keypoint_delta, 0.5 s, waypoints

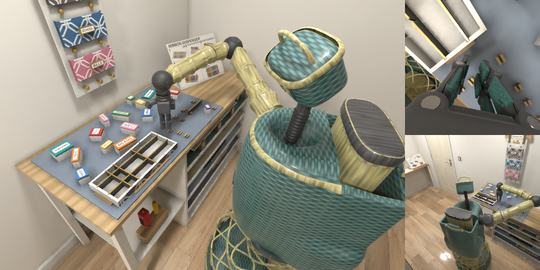R -158 677 852, -1 100 -1, -11 0 99, 20. Base. Camera 768, 2 66 75, 100 -3 0

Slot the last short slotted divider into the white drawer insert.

R581500655523501509482500493 B500500500
